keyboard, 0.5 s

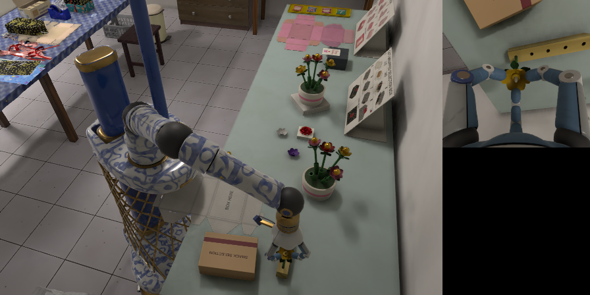R 150 956 503, 5 100 -2, 86 -3 51, 35, tips 0 -27 133, 21 13 133, -22 12 133. Base. Camera 1085, -3 70 71, 100 5 0

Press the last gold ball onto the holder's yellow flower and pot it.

> z11 thumb 0 -4 0 index 6 4 0 middle -5 4 0
